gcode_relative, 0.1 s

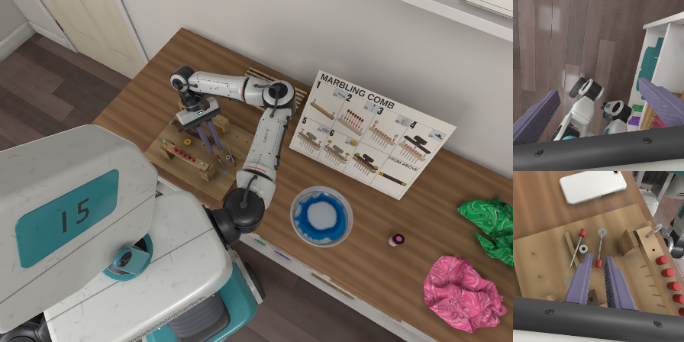R 360 -291 63, -53 -1 -85, -2 100 0, 21. L 340 239 217, 0 1 -100, 72 -70 -1, 128. Base. Camera -125 -171 993, 34 -20 -92, -51 -86 0

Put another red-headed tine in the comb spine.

T1 G91 G1 X-0.4 Y0.0 Z-2.1
